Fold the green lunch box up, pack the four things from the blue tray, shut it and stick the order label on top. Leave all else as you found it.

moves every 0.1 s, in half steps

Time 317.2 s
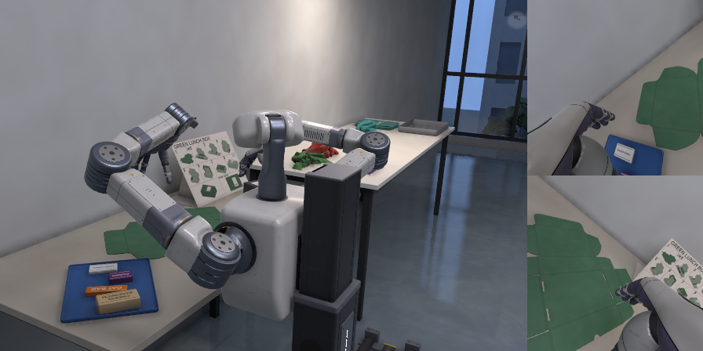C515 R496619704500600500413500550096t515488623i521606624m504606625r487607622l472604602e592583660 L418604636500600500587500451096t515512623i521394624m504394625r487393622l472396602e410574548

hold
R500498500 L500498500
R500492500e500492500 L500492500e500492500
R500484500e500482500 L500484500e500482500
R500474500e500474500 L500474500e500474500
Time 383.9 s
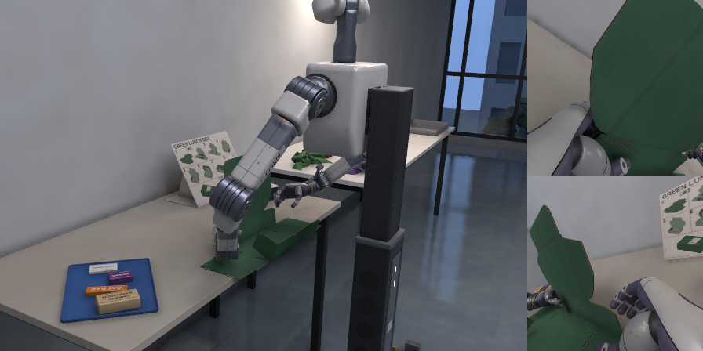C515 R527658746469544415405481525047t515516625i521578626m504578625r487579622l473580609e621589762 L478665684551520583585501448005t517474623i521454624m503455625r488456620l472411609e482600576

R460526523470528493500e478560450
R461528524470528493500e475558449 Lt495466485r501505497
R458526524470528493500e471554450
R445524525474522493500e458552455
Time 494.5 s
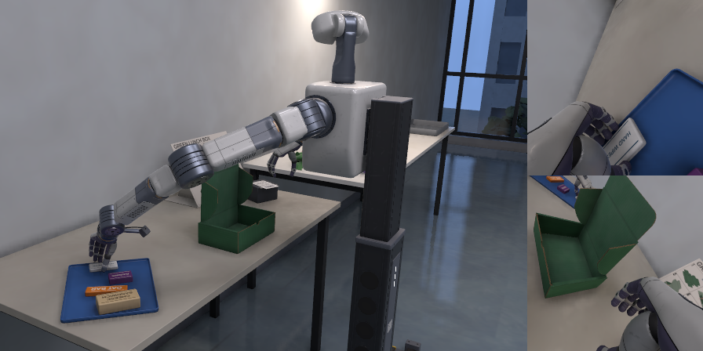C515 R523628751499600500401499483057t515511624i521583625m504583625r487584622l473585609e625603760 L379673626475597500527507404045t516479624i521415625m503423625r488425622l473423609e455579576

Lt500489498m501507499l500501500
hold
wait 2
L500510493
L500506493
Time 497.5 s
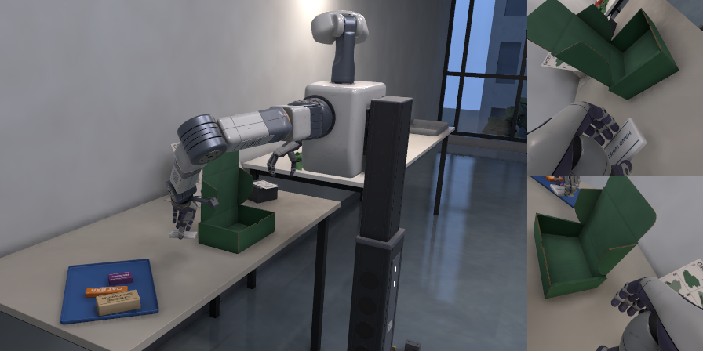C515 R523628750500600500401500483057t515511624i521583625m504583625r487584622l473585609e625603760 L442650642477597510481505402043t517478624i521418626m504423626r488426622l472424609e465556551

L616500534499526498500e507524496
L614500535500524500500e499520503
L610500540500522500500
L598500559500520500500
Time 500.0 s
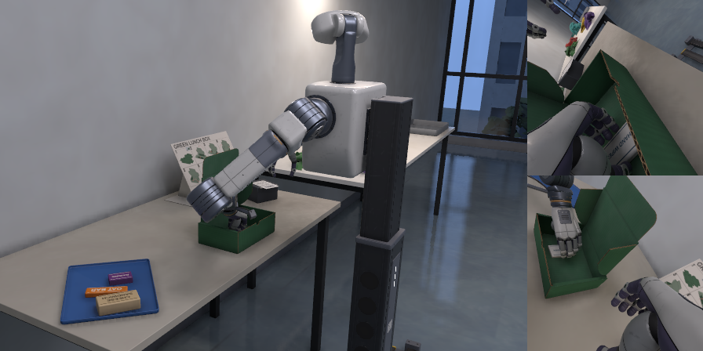C515 R523628750499600500401499483057t515511624i521583625m504583625r487584622l473585609e625603760 L478673692481597518453507412043t516479624i520419626m503424625r488426622l472424609e466604586

hold
hold
hold
hold
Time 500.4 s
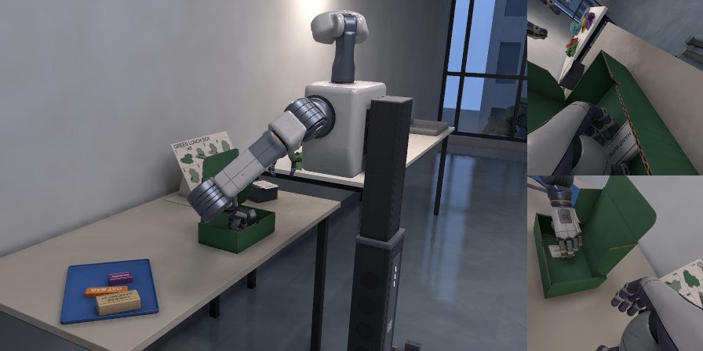C515 R523628750500600500401500483057t515511624i521583625m504583625r487584622l473585609e625603760 L478673692481596518453507412043t517478624i520418626m504423626r488426622l472424609e466604585

hold
L500500500500500500500
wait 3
Lt500493499i500504500m500504499
Lt500499500i500501500m500501500
Lt500502500i500498500m500498500r500498500l500498500
Lt500504500i500496500m500496500r500496500l500496500
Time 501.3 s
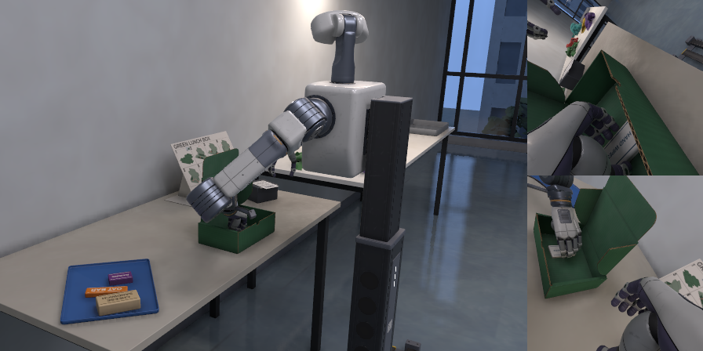C515 R523628750500600500401500483057t515511624i521583625m504583625r487584622l473585609e625603760 L478673692481596518453507412045t517480625i520417626m504423626r488426622l472424609e466604585

Lt500509500i500494500m500493500r500491500l500494500
Lt499509500l500495500
Lt499506500i500501500l500495500
Li501506500m500500499
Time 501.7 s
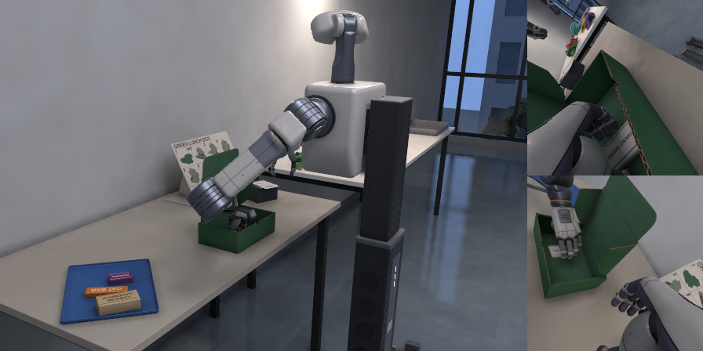C515 R523628750500600500401500483057t515511624i521583625m504583625r487584622l473585609e625603760 L478673692481596518453507412060t516489625i520412626m504416626r488417622l472417609e466604585

hold
hold
hold
L499500498497500499500
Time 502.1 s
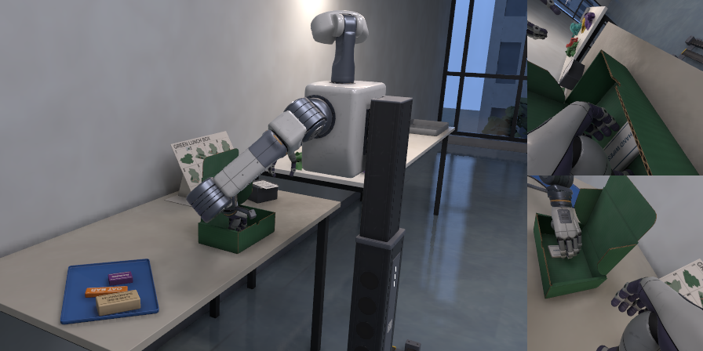C515 R523628750500600500401500483057t515511624i521583625m504583625r487584622l473585609e625603760 L478673692481596518453507412057t516489625i521417626m504417625r488417622l472415609e466604585

L501488497496498500500
L502458496
L506426494
L507404489e481466481
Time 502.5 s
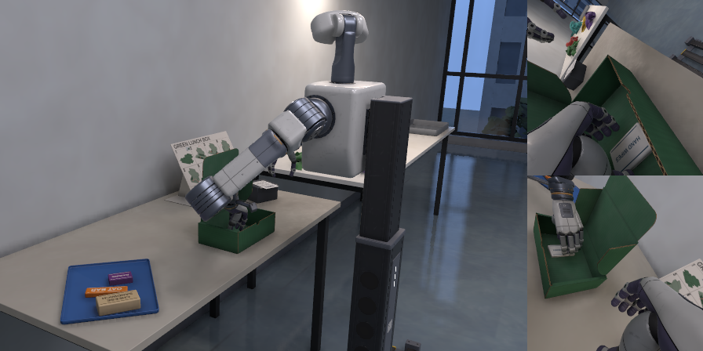C515 R523628751500600500401500483057t515511624i521583625m504583625r487584622l473585609e625603760 L478668692481597516453505412057t516489625i521417626m504417625r488417622l472415609e465603584

L514406473e481460469
L522430444e502468442
L518458416499496498500e526476413
L494478400499488498500e535466398
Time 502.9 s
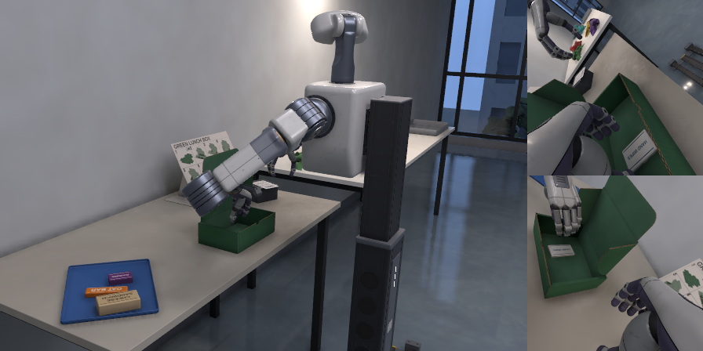C515 R523628751499600500401499483057t515511624i521583625m504583625r487584622l473585609e625603760 L482651682481597516454505411057t516489625i521417626m504417625r488417622l472415609e465596573

L468488395500480500500e531442395
L449496395500476500500
L439498399500474500500
L433498400499474498500
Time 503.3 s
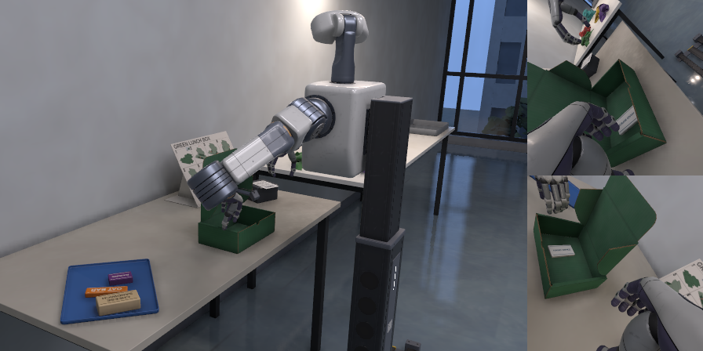C515 R523628750499600500401499483057t515511624i521583625m504583625r487584622l473585609e625603760 L473649661478597513468506405057t516489625i521417626m504417625r488417622l472415609e472583553

L426498407500474500500
L413502418498474501500
L403506431498472501500
L395506438500472500500
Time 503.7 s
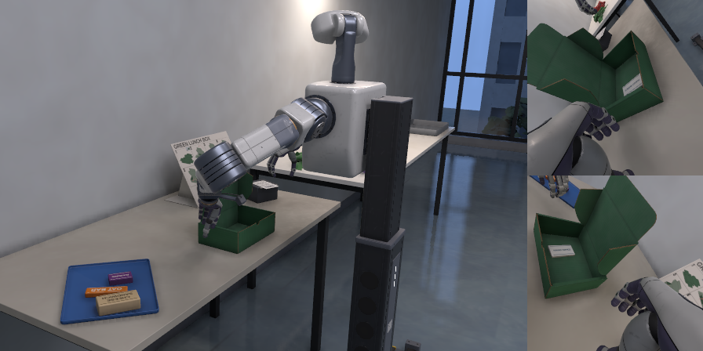C515 R523628750499600500401499483057t515511624i521583625m504583625r487584622l473585609e625603760 L459649645477597509483505402057t516489625i521418626m504417625r488417622l472415609e477570543

L394506439500472500500
L394506439500474500500
L394506439500474500500
L394506439498474501500
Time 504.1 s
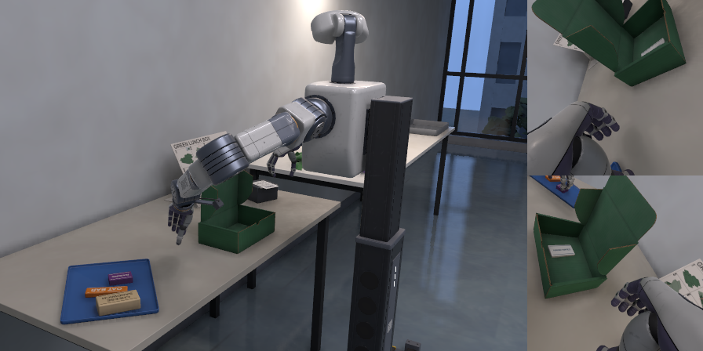C515 R523628750499600500401499483057t515511624i521583625m504583625r487584622l473585609e625603760 L436650631476597504505506400057t516489625i521418626m504417625r488417622l472415609e478565541

L395506441498472501500
L395506441498472501500
L394506439500474500500e489504509
L395506438500474500500
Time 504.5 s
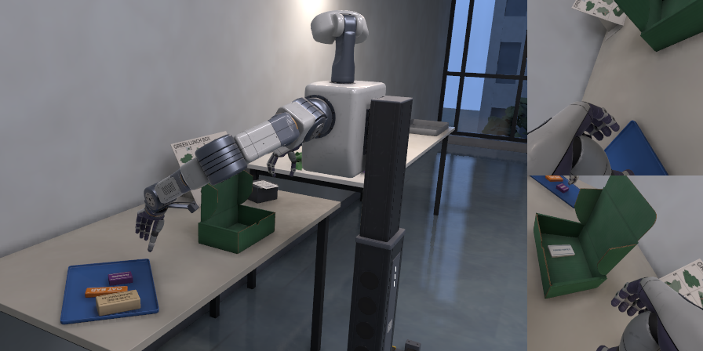C515 R523628750500600500401500483057t515511624i521583625m504583625r487584622l473585609e625603760 L415651619476597499523505403057t516489625i521418626m504417625r488417622l472415609e477566542

L401504444501474502500
L422504454498480501500
L448504469498486501500
L473502484
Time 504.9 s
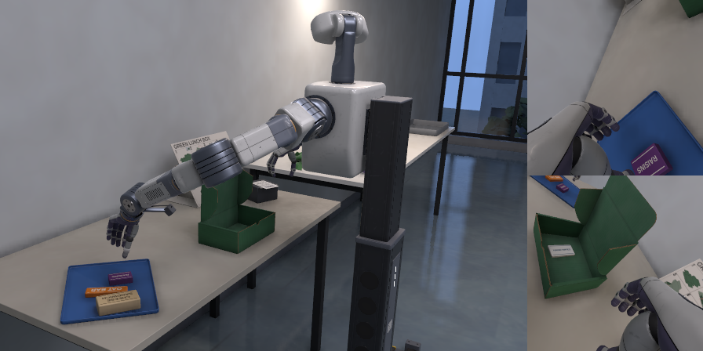C515 R523628750500600500401500483057t515511624i521583625m504583625r487584622l473585609e625603760 L399652610476597496536505407057t516489625i521418626m504417625r488417622l472415609e474569544

hold
hold
hold
L502522496t499503500i500497500m500498500r500497500l500497500
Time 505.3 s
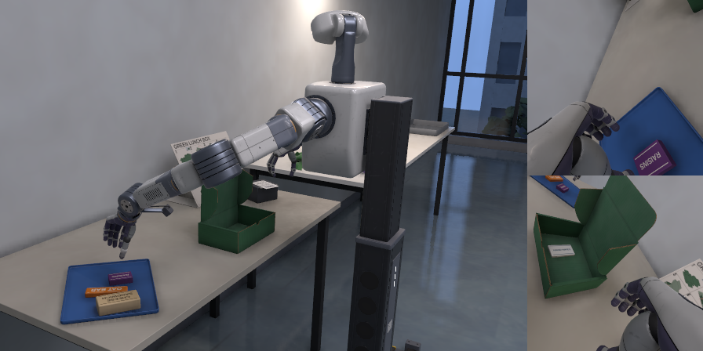C515 R523628751500600500401500483057t515511624i521583625m504583625r487584622l473585609e625603760 L397652609476597495538505407057t516489625i521418626m504417625r488417622l472415609e474569545

L503546493
L505572492500502500500
L501580494
L502576496
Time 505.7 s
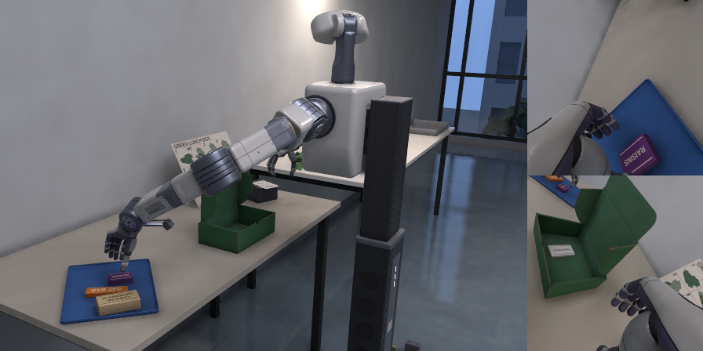C515 R523628750500600500401500483057t515511624i521583625m504583625r487584622l473585609e625603760 L398664608476597496537505407062t515492625i521415626m504415625r488414622l472412609e473575547

L501560497
L502538499
L500522500
L500510500
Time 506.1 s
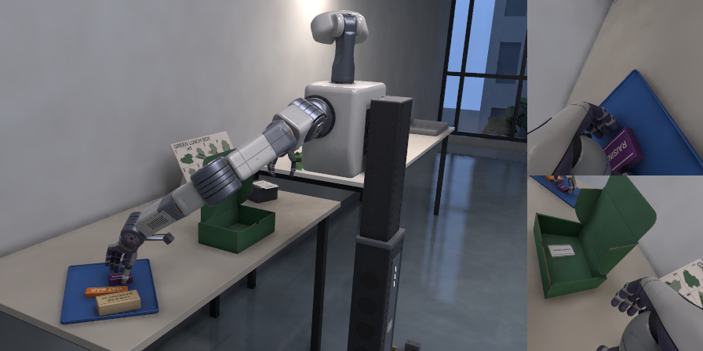C515 R523628750500600500401500483057t515511624i521583625m504583625r487584622l473585609e625603760 L398673607476597496537505407062t515492625i521415626m504415625r488414622l472412609e473582550

hold
hold
Lt501495500i500503500m500505500r500505500l500504500
hold
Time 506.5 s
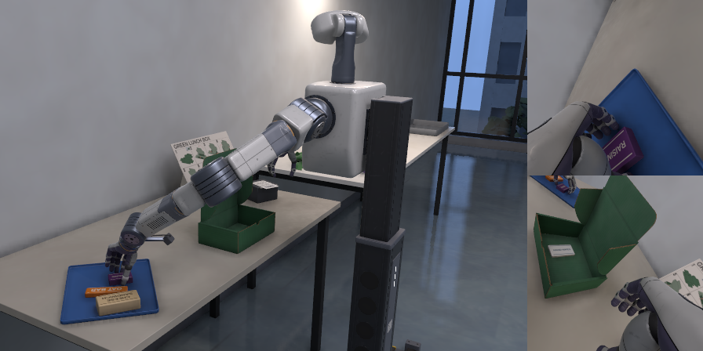C515 R523628751499600500401499483057t515511624i521583625m504583625r487584622l473585609e625603760 L398673607476597495537505407062t515492624i521415626m504415625r488414622l472412609e473582550

Li500504500m500505500r500505500l500504500
Lt500495500i500504500m500505500r500505500l500504500
Li500504500m500505500r500505500
Lt500495500i500505500m500505500r500505500l500503500
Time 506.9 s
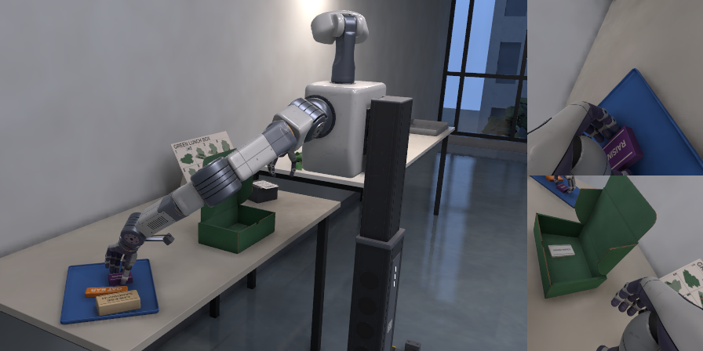C515 R523628750499600500401499483057t515511624i521583625m504583625r487584622l473585609e625603760 L398673607476597495537505407052t514488624i521420626m504422625r488421622l472419610e473582550

Lt501495500i500506500m500505500r500505500l500503500
Li500506500m500505500r500505500l500503500
Lt501495500i500506500m500505500r499505500l500504500
Lt501500500i500507500m501500500r499505500
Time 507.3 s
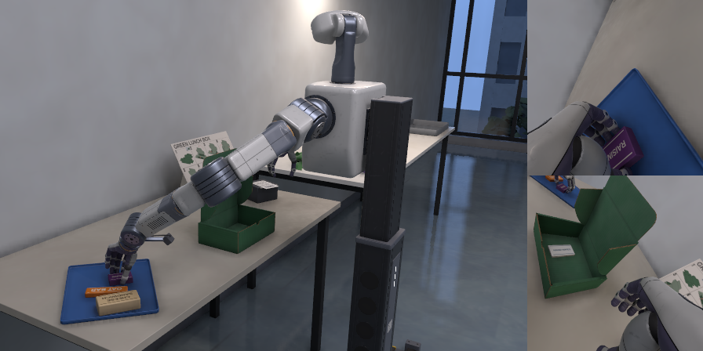C515 R523628750499600500401499483057t515511624i521583625m504583625r487584622l473585609e625603760 L398673607475597495537505407043t514486624i521427626m504428625r488428622l472422610e473582550

Li500507500m500499500r500505500l500504500
Lt501493499i500503499m500502499r500501500l500509500
Lt502486498i499504498m500504499r500501500
Lt502481498i499506498m500505499r500502499
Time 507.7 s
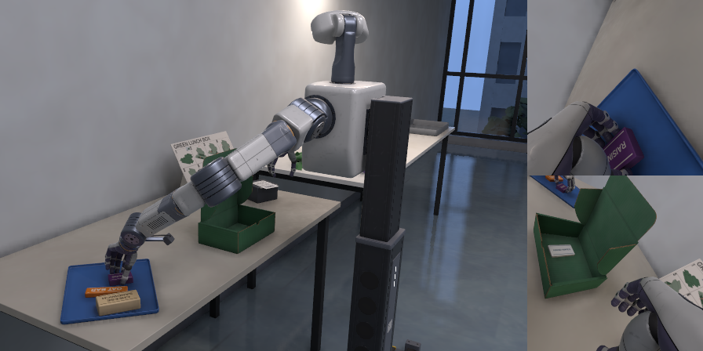C515 R523628751499600500401499483057t515511624i521583625m504583625r487584622l473585609e625603760 L398673607475597495537505407041t514486624i521430626m504429625r487430622l472432610e473582550

Lt502483498
Li500509498m500505499
Lt501484498
Lr501502500
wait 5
L500498500
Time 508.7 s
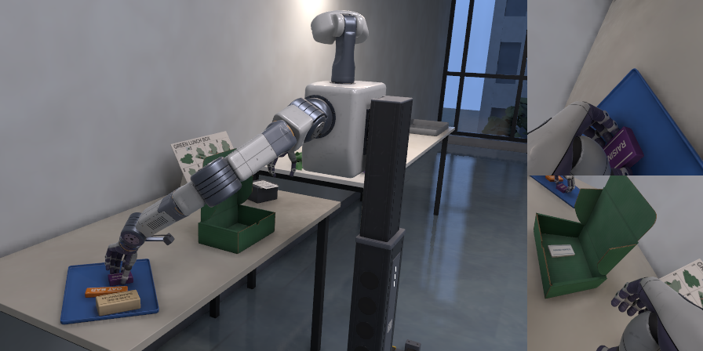C515 R523628750499600500401499483057t515511624i521583625m504583625r487584622l473585609e625603760 L398673607475597495537505407040t515485624i521429625m504429625r488430622l472433610e473582550

L500490500
L500470500
L498446501
L500420500
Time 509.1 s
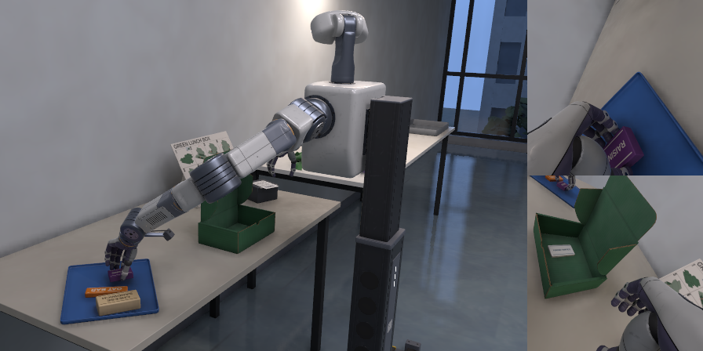C515 R523628750500600500401500483057t515511624i521583625m504583625r487584622l473585609e625603760 L398668607475597495537505407040t515485624i521429625m504429625r488431622l472433610e473578548

L500404500
L500412500t499484497r500503499
L498432501
L500464500
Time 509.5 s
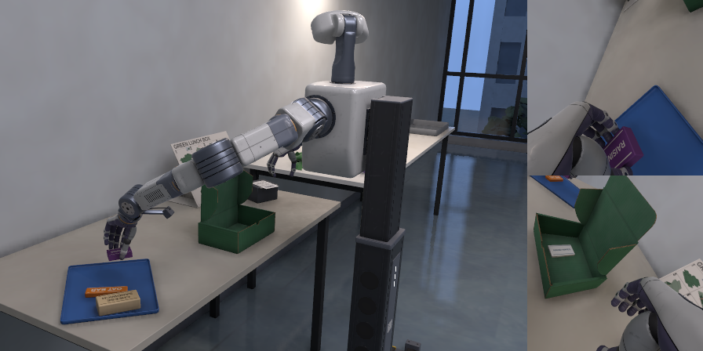C515 R523628750499600500401499483057t515511624i521583625m504583625r487584622l473585609e625603760 L398652607475597495537505407040t514484624i521429625m504429625r488431622l472433610e475568544

L500486500
hold
hold
L519500512500506500500
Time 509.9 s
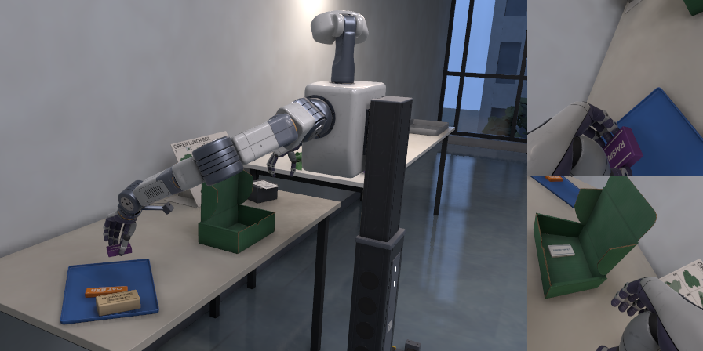C515 R523628750500600500401500483057t515511624i521583625m504583625r487584622l473585609e625603760 L398650607475597495537505407040t514484624i521429625m504429626r488432621l472433610e475567543

L541500524500512500500
L569500542500522500500m501506498r500501500
L588500554500528500500
L600500558500530500500
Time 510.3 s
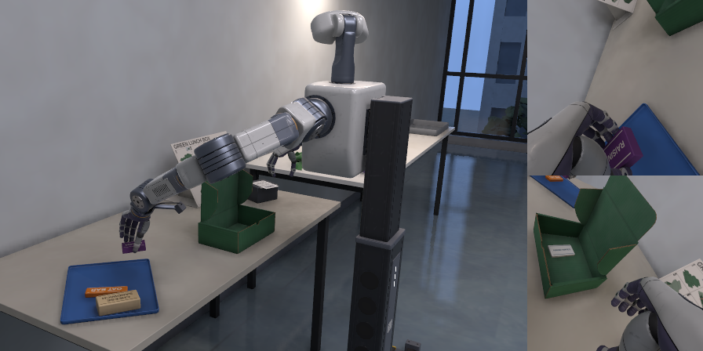C515 R523628750500600500401500483057t515511624i521583625m504583625r487584622l473585609e625603760 L410650615475597499524505403040t514484624i521429625m504429626r488432621l472433610e477565542

L601500560500530500500
L602500561502530499500
L602500561502530499500
L601500560500532500500
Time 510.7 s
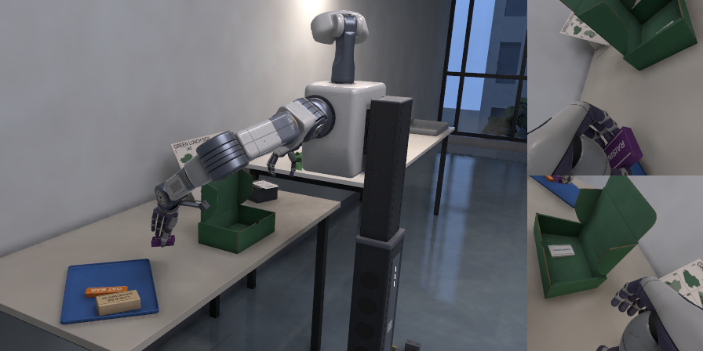C515 R523628750500600500401500483057t515511624i521583625m504583625r487584622l473585609e625603760 L430650627475597504504505400040t514484624i521429625m504429626r488431621l472433610e478564540

L602498561499532498500
L602498561499532498500
L600500562502532499500
L600500562502532499500
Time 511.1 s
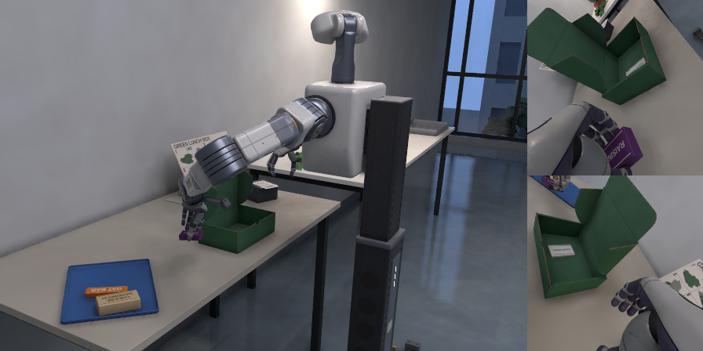C515 R523628750500600500401500483057t515511624i521583625m504583625r487584622l473585609e625603760 L450650639476597509482505402040t514484624i521429625m504429626r488431621l472433610e477567542

L599500563502530499500
L590500569500526500500e478548537
L581502581500522500500
L569502591500518500500t501484498m500506498
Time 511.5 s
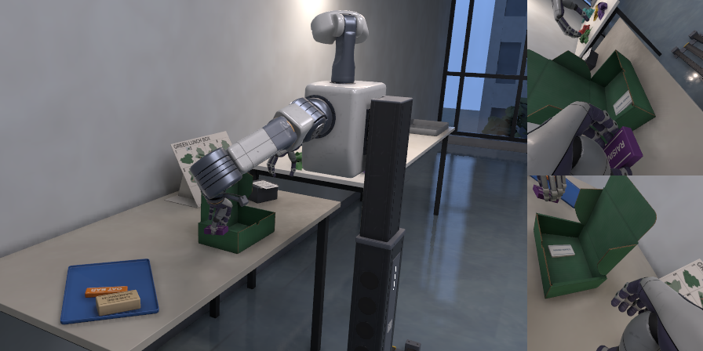C515 R523628750500600500401500483057t515511624i521583625m504583625r487584622l473585609e625603760 L468650654478597514464505407040t514484624i521429625m504429626r488431621l472433610e473577549

L566502598499514498500
L560502599499512498500e476582586
L554502601500512500500e477576595
L529504602500510500500e477564599
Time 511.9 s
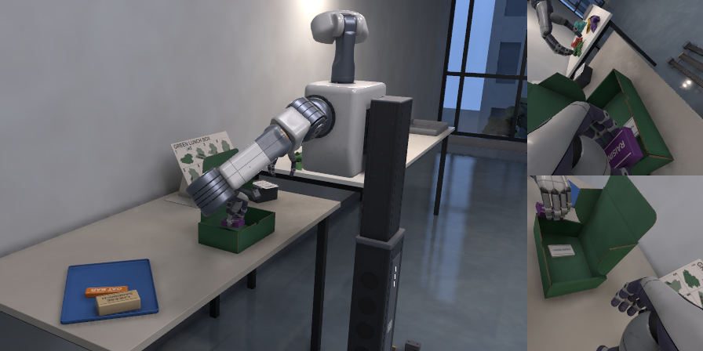C515 R523628750500600500401500483057t515511624i521583625m504583625r487584622l473585609e625603760 L479650671480597515457505410040t514484624i521429625m504429625r488432621l472433610e468594565

L506510600502506499500e480552597
L487526581
L485546554
L486566527
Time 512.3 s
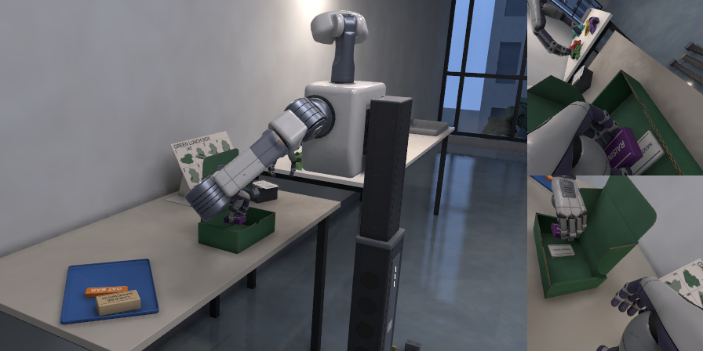C515 R523628751500600500401500483057t515511624i521583625m504583625r487584622l473585609e625603760 L480654689481597516453505412040t514484624i521429625m504429625r488432621l472433610e466602581

L492574510501500502500
L497568502
L498550501e509512506
L500530500
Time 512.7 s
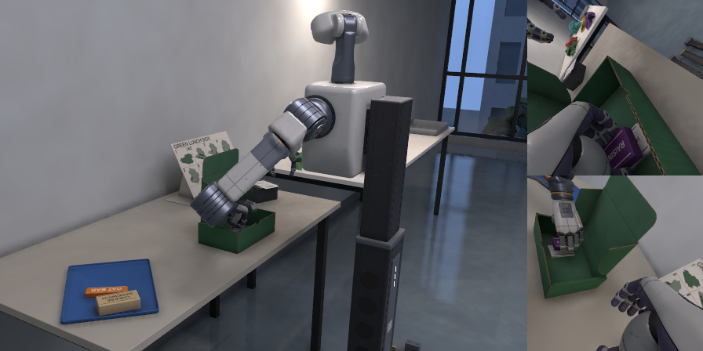C515 R523628750500600500401500483057t515511624i521583625m504583625r487584622l473585609e625603760 L479668691481597516453505412040t514484624i521429625m504429625r488432621l472433610e469607584

L500518500
hold
hold
hold
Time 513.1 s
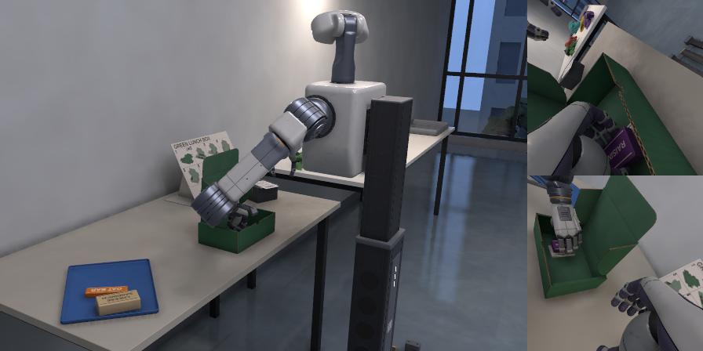C515 R523628750499600500401499483057t515511624i521583625m504583625r487584622l473585609e625603760 L479671691480597516453505412040t514485624i521429625m504429625r488432621l472433610e469607584

hold
Lt501492499i500504499m500503499r500500501
Lt499500500i500501500m500501500r500501500
Lt500502500i500498500m500498500r500498500l500498500
Lt500504500i500496500m500496500r500495500l500495500
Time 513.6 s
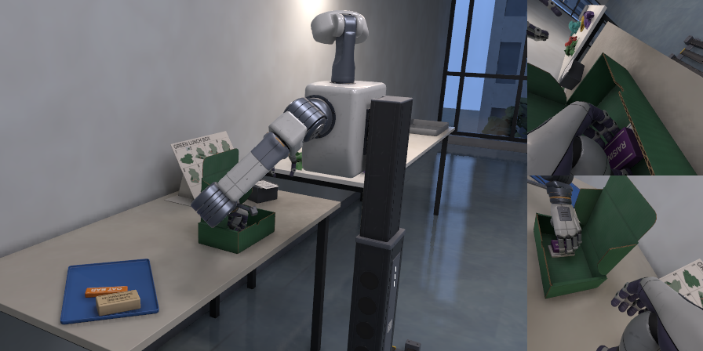C515 R523628750500600500401500483057t515511624i521583625m504583625r487584622l473585609e625603760 L479671691480597516453505412044t514487624i521428626m504428626r488431621l472432610e469607584

Lt500509500i500487500m500488500r500485500l500485500
Lt501511500i500484500m500485500r500483501l499479499
Lt501505500i500489500r500485500l500483499
Lr500493500l501492499
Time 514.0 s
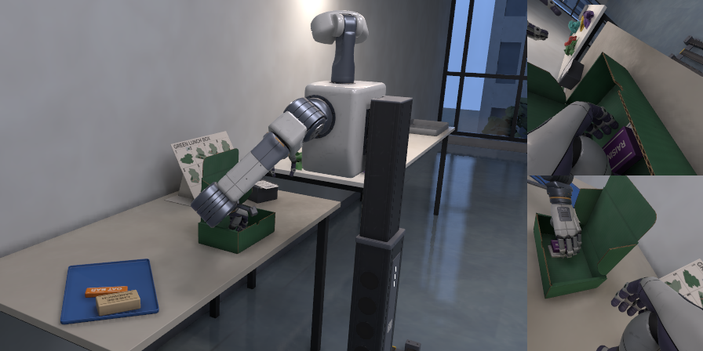C515 R523628750500600500401500483057t515511624i521583625m504583625r487584622l473585609e625603760 L479671691481597516453505412068t515496625i521413626m504413626r488412622l472410609e469607584

Lt500498500
hold
Lt500499500
hold
L500498500
L500494500
L500476500
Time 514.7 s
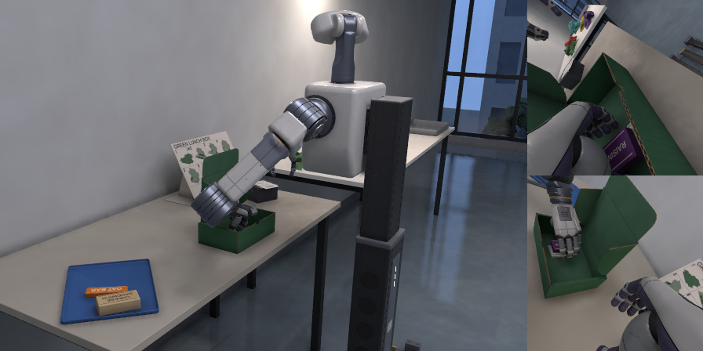C515 R523628750500600500401500483057t515511624i521583625m504583625r487584622l473585609e625603760 L479670691481597516453505412067t515494624i521412626m504412625r487411622l473410609e469607584

L502454499
L505432492e485476488
L511416484e481468481
L514418463
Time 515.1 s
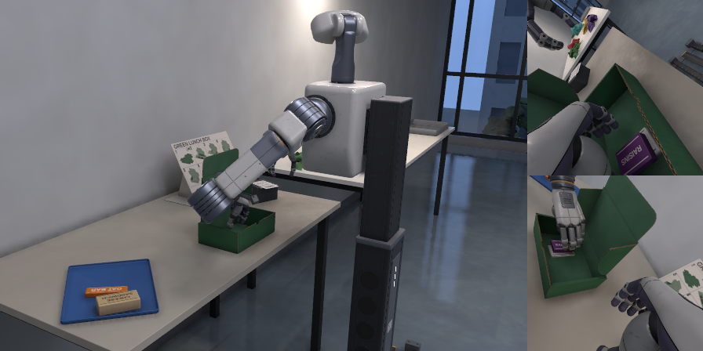C515 R523628751500600500401500483057t515511624i521583625m504583625r487584622l473585609e625603760 L480658690480597516453505412067t515494624i521412626m504412625r487411622l473410609e466603581

L520442433500498500500
L508468410499492498500
L484484399499486498500
L460492398500480500500e522430404
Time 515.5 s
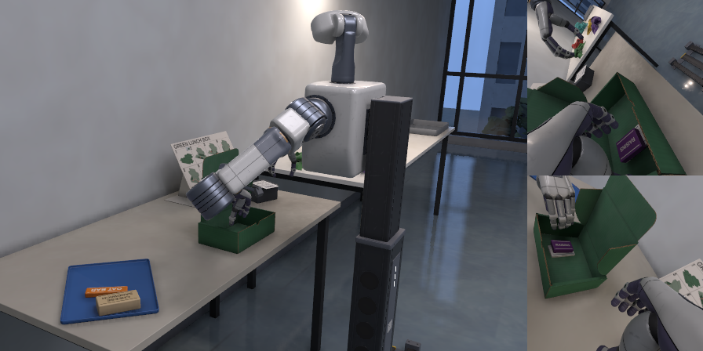C515 R523628750499600500401499483057t515511624i521583625m504583625r487584622l473585609e625603760 L481650674480597515458505410067t515494624i521412626m504412625r487411622l473410609e469595566

L445496400500476500500e523420405
L440498401500474500500e527414415
L439498402499474498500
L437498403500476500500
